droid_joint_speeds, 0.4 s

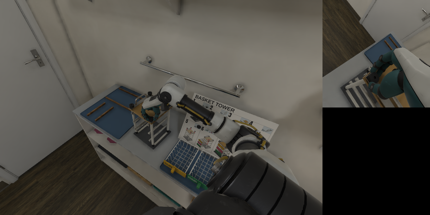R joints 6 52 113 65 -74 -13, 446 -364 253, 0 0 -100, 84 54 0, 18, tips 14 30 124, 24 63 125, 6 63 125, -9 40 61, -21 40 55. Torso joints 459. Base. Head -43 43. Camera 51 -63 786, 53 -50 -68, -68 -73 0

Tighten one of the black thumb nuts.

[0.06, -0.84, 0.25, -1.77, -0.69, 1.47, 0.97, 0.000, 0.000, 0.000, 0.000, 0.000, 0.000, 0.000, -0.002, -0.001, 0.000, 0.000, -0.004, -0.002, 0.002, -0.006, 0.000, 0.000, 0.000, 0.000, 0.00, 0.00]
